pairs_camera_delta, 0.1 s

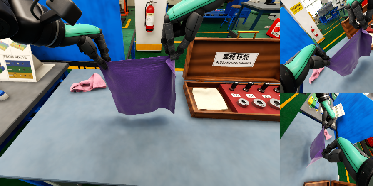R 89 -100 313, -1 71 70, -93 -27 26, 0, tips 16 42 125, 24 48 125, 8 52 127, -10 43 56, -22 42 51. L -100 -85 350, 24 56 79, -29 82 -49, 0, tips 14 -41 126, 24 -50 126, 5 -49 126, -10 -43 56, -22 -42 51. Base. Head 4 36. Camera 443, -1 -72 -70

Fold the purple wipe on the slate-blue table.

R: position x=+0 y=+6 z=+2 rotation rx=-0.3 ry=+0.1 rz=-0.5 grip=+1 thumb thumb_x=+1 thumb_y=+18 thumb_z=-7 index index_x=-3 index_y=-8 index_z=-3 middle middle_x=-3 middle_y=-11 middle_z=-6 ring ring_x=+0 ring_y=+0 ring_z=+0 little little_x=+1 little_y=-1 little_z=+0 | L: position x=-4 y=-4 z=-9 rotation rx=+2.0 ry=-2.6 rz=+3.3 thumb thumb_x=+3 thumb_y=-23 thumb_z=-9 index index_x=-3 index_y=+11 index_z=-4 middle middle_x=+0 middle_y=+11 middle_z=-6 ring ring_x=+0 ring_y=+0 ring_z=+0 little little_x=+1 little_y=+0 little_z=+0 | base forward=+0 left=+0 turn_left=+0.0
